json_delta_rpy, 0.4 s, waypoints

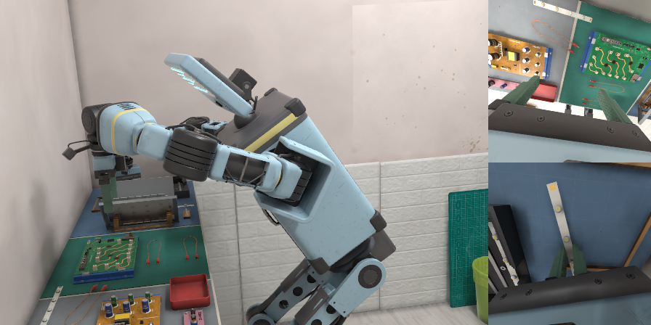R 561 -575 799, 2 -6 -100, 95 30 0, 13. L 526 213 1022, 0 0 -100, 0 -100 0, 110. Base. Camera 356 1505 1411, -13 -96 -24, -99 15 -6

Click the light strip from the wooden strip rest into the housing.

{"right": {"position": {"x": -26.2, "y": -9.6, "z": 36.5}, "rotation": {"roll": 0.7, "pitch": 0.3, "yaw": -2.9}, "grip": 0.00}, "base": {"forward": 0.2, "left": -0.1, "turn_left": 0.0}}
